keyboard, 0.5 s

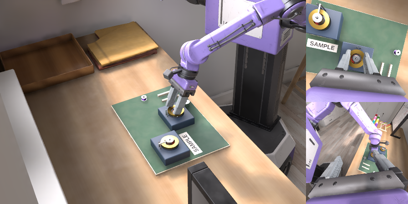R 24 681 1475, 56 51 -65, -59 -30 -75, 94. L 15 956 1174, -36 91 -19, -47 0 88, 40. Camera 1025, -4 62 78, 100 6 0

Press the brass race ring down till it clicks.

L> f4
